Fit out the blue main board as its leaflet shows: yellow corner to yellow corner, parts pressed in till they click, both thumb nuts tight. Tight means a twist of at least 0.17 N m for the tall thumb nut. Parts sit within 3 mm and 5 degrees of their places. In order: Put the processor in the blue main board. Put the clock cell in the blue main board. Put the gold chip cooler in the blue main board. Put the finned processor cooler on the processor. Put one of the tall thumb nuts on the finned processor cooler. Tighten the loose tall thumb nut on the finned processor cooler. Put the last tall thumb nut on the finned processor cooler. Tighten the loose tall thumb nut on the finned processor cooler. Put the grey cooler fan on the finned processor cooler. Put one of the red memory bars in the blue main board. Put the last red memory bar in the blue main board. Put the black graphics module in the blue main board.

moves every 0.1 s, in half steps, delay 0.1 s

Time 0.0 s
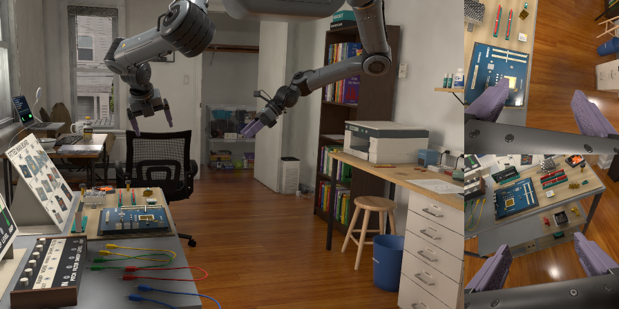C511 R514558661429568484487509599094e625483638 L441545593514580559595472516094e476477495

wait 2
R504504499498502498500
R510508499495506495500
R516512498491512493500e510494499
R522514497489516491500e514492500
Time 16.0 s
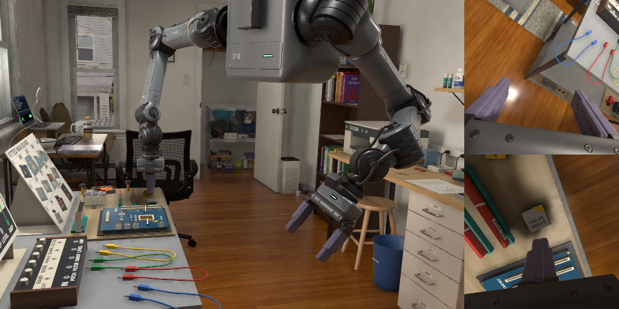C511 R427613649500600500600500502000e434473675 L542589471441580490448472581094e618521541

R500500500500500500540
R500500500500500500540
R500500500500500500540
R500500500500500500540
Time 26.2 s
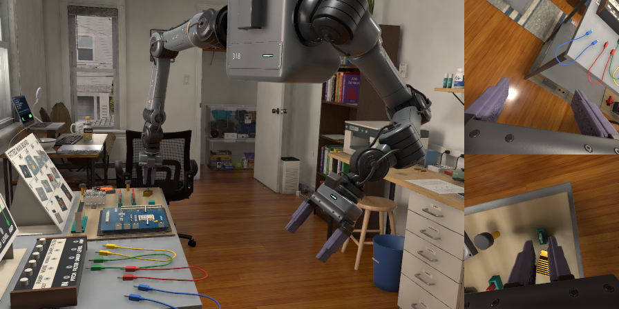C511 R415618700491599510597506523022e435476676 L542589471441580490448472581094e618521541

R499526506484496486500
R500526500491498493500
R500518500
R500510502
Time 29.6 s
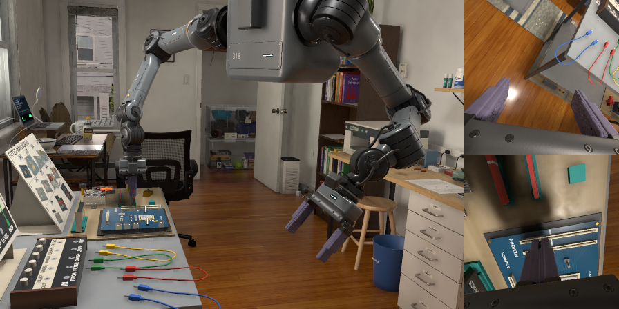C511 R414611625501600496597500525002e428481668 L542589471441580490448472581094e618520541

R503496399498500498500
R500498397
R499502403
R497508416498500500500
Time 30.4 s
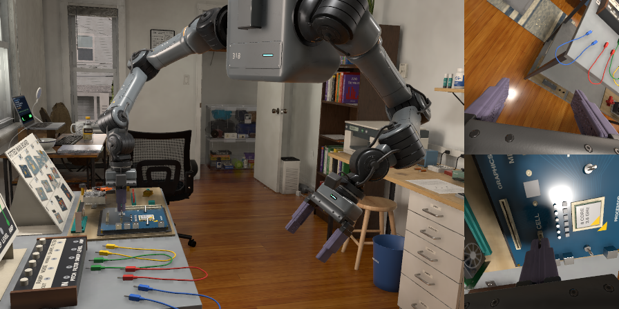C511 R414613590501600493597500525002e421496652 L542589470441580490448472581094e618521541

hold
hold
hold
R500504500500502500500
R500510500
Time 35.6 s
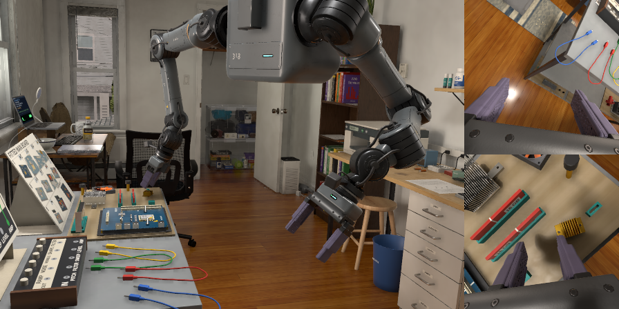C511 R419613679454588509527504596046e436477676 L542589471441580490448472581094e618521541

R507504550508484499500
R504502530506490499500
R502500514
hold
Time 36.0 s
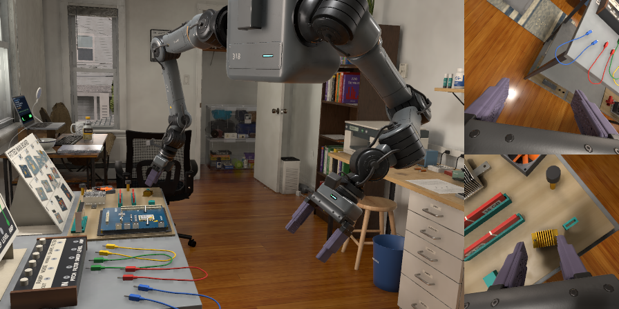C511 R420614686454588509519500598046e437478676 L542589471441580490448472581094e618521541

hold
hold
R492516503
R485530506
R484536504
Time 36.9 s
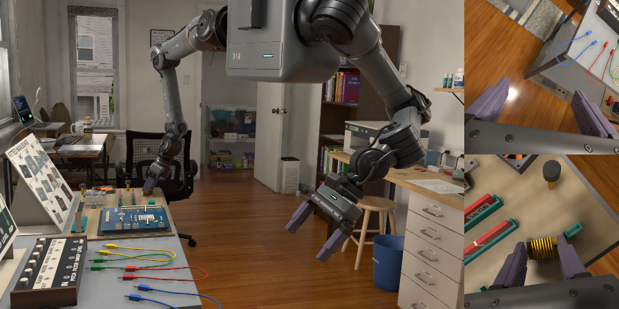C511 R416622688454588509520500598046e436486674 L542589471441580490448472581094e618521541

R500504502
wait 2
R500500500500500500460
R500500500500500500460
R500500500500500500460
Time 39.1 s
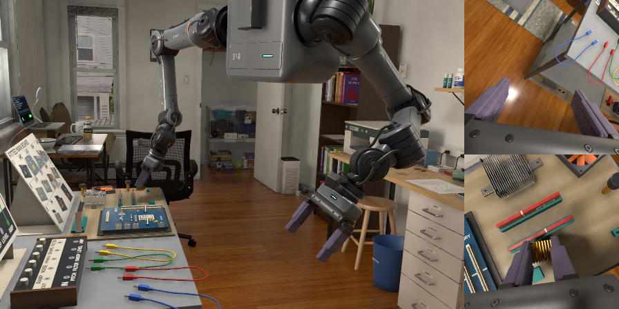C511 R412611661454589502504500600029e436474676 L542589471441580490448472581094e618521541

R488498393498482500500
R488498393498482500500
R490498392500482500500
R490500394500482500500
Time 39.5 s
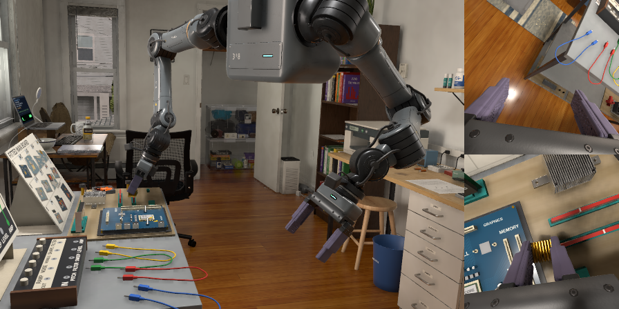C511 R410610637454589495490500600029e433478673 L542589471441580490448472581094e618521541

R491504402500484502500
R493512416500486502500
R493518432498488500500
R494520458
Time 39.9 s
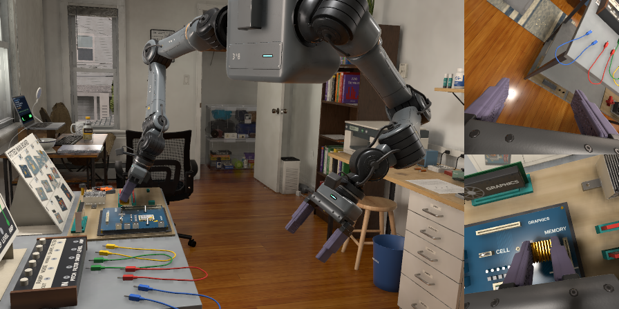C511 R408611615454588490478500598029e430486668 L542589471441580490448472581094e618521541

R498520484500498500500
R502512498
hold
hold
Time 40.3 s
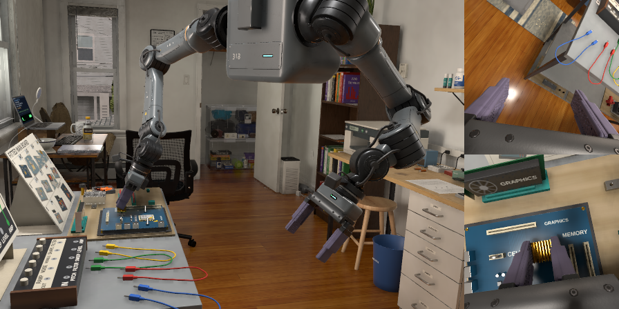C511 R408615609455588488475500597029e428491665 L542589471441580490448472581094e618521541

R500500500
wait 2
R500504500
R500508500500500502500e495506491
R500510500
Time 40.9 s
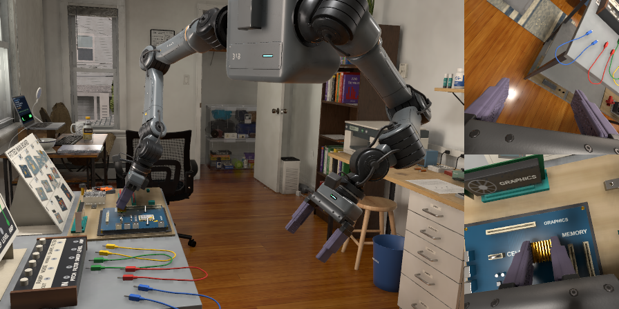C511 R407616610455588488475500597029e428491665 L542589471441580490448472581094e618521541

R498510498
R500510500
R500510500
hold
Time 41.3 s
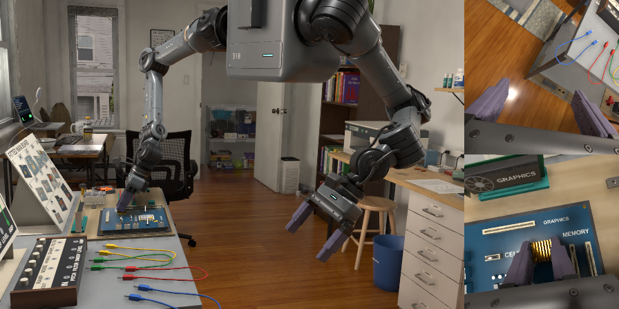C511 R408618610454588488475500597029e428493663 L542589471441580490448472581094e618521541

hold
R500504500
R498508500
R498510500
R498514500
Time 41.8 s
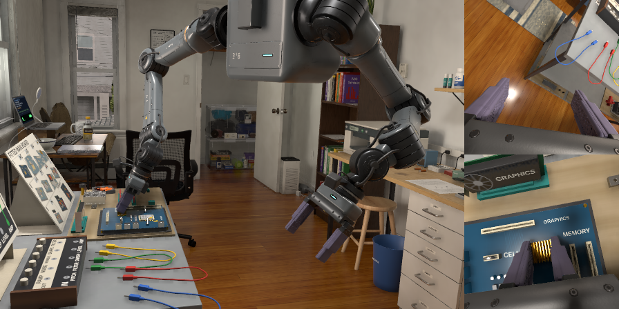C511 R408619610454588488475500597029e428493663 L542589471441580490448472581094e618521541

R498516498
R496518501
hold
hold
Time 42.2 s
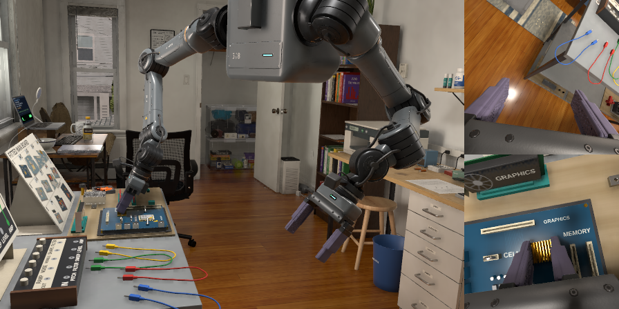C511 R408619609454588488475500597029e428494663 L542589471441580490448472581094e618521541

R498512500
R498508500
R500502500
R500500500
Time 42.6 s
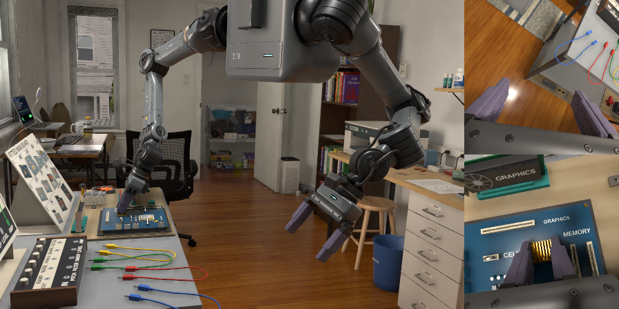C511 R408619609454588488475500597029e428493663 L542589471441580490448472581094e618521541

hold
hold
R500498500502500500510
hold
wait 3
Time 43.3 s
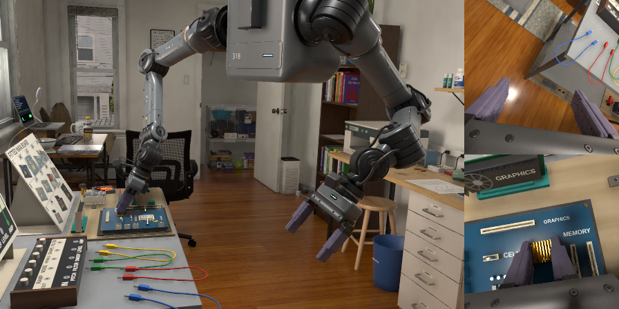C511 R408619609454588488475500597039e428493663 L542589471441580490448472581094e618521541

hold
hold
hold
R500480500500500500540
R495460507500500500540
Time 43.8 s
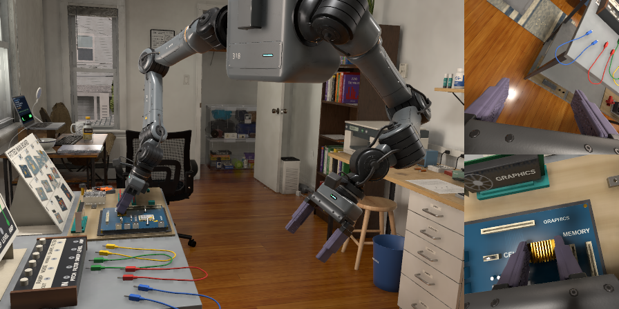C511 R408617609454588488475500597039e428492664 L542589470441580490448472581094e618521541

R476458533500500500540
R460466560500500500540
R448480578500500498540
R441492587500500498527
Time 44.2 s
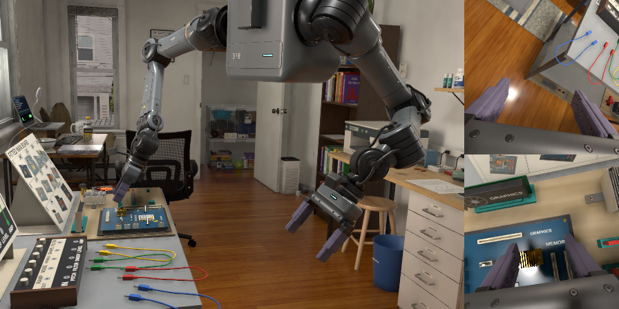C511 R401610618454588489475499597074e429484669 L542589471441580490448472581094e618521541

R439500589
R441504589
R441504587
R442502582
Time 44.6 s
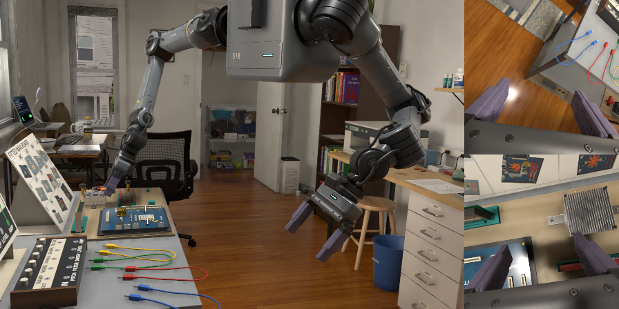C511 R388610638455588488475500597094e432478672 L542589471441580490448472581094e618521541

R449502573
R460502560
R473502540
R483502524
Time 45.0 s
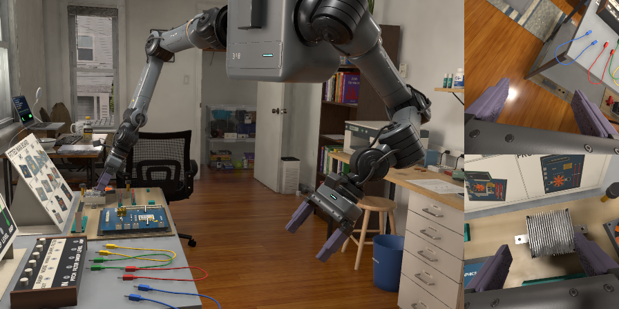C511 R377610653455588488475500597094e432477673 L542589471441580490448472581094e618521541

R493502511
hold
hold
hold
R488514498
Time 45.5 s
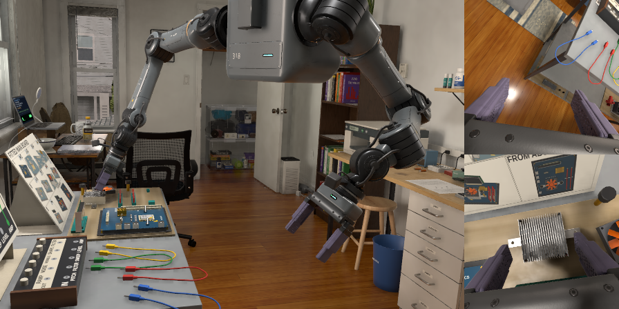C511 R376610655455588489475500597094e432478672 L542589471441580490448472581094e618521541

R475528495
R475538493
R481542496500498500500
R490534499
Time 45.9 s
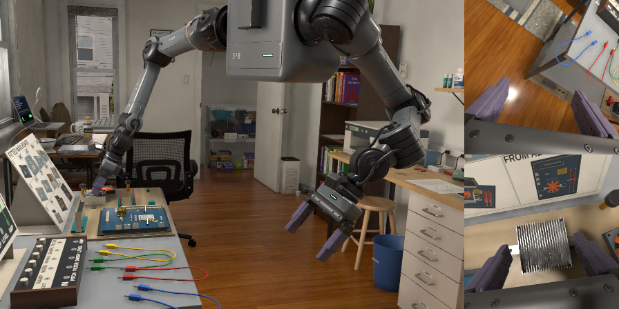C511 R372616654455588488475500597094e430484669 L542589471441580490448472581094e618521541

R496520501
R498510500e493508491
hold
hold
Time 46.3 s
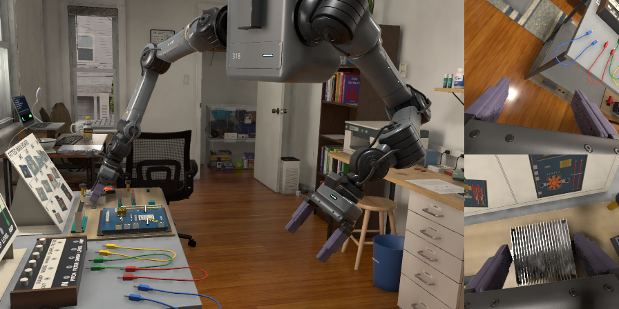C511 R370621654455588488474500597094e429489666 L542589471441580490448472581094e618521541

hold
hold
R500502500
hold
R500500500500500500460
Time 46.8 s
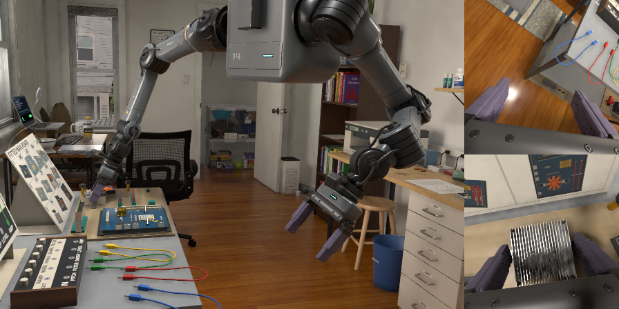C511 R370621654455588488474500597094e428489666 L542589471441580490448472581094e618521541

R500500500500500500460
R500500500500500500460
hold
R500500500500500500460
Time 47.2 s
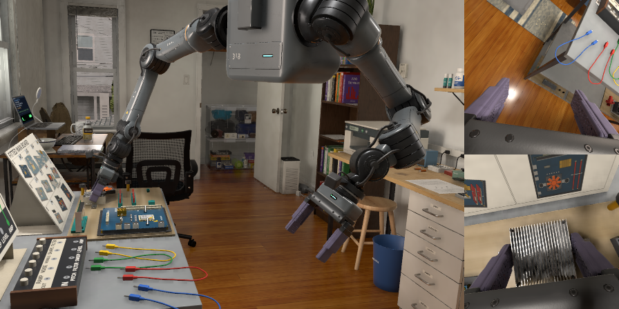C511 R370621654455588488474500597080e428489666 L542589471441580490448472581094e618521541

R500500500500500500490
R500500500500500500490
R500500500500500500490
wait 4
R505476495
R516454486
R534446469
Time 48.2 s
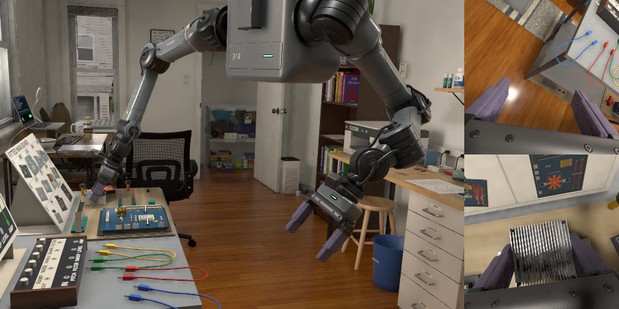C511 R371620653455588488474500597080e429487667 L542589470441580490448472581094e618521541

R559450446
R576466433
R577480429
R577486429
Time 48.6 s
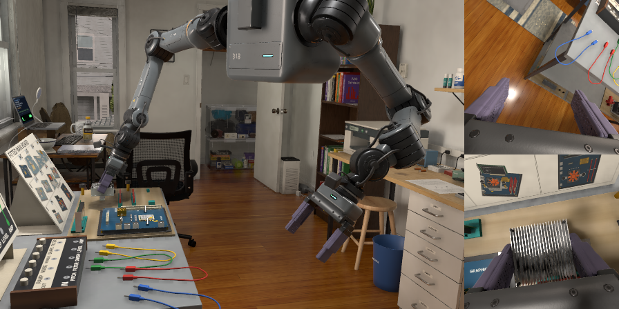C511 R383610643455588488474499597080e432477673 L542589471441580490448472581094e618521541

R577486429
R579488429
R581490429
R579490429
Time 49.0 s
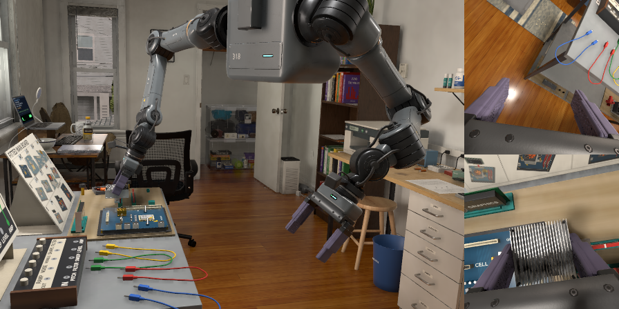C511 R401607627455588488474500597080e432477673 L542589471441580490448472581094e618521541

R579490429
R577492429
R574496434e486546474
R565504441498500498500
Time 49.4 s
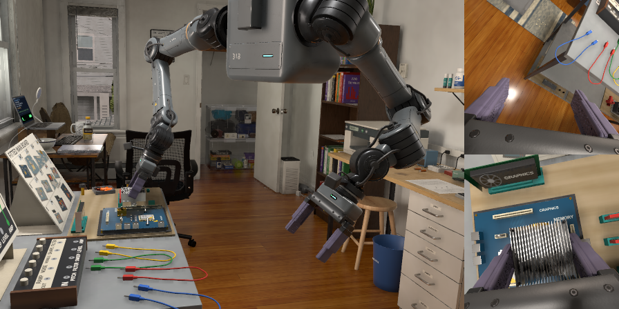C511 R418605612455588488474500597080e431484670 L542589471441580490448472581094e618521541

R550510453
R533518473
R515518488
R504510497
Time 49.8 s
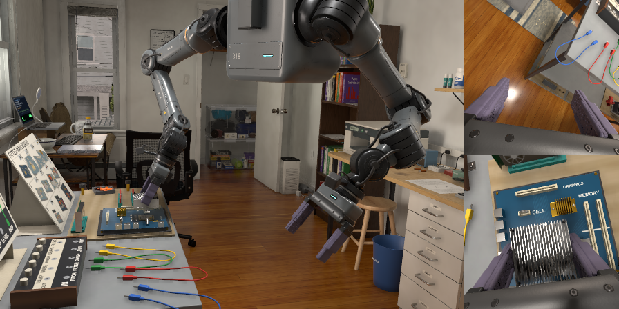C511 R430607602455589488474501597080e429494664 L542589471441580490448472581094e618521541

R500502500
hold
hold
R498502498502502500500
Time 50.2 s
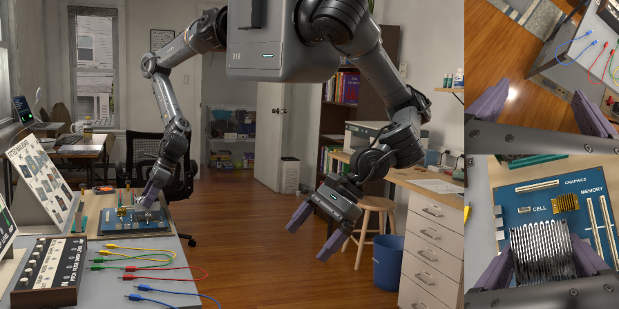C511 R431609601455589487474501597080e429496663 L542589471441580490448472581094e618521541

R496506499
R498508498
R500508500
R500510502
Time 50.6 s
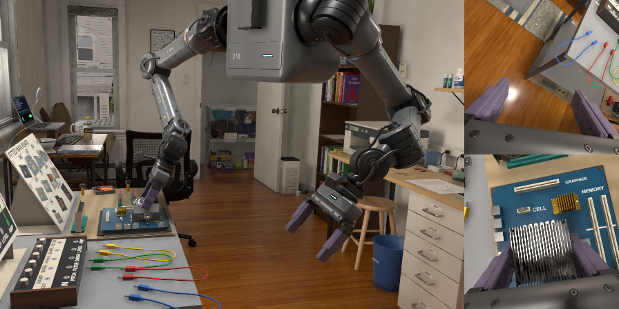C511 R430611601455589489475500597080e429497663 L542589471441580490448472581094e618521541

R500512500
R500512500
R500510500
R500510500
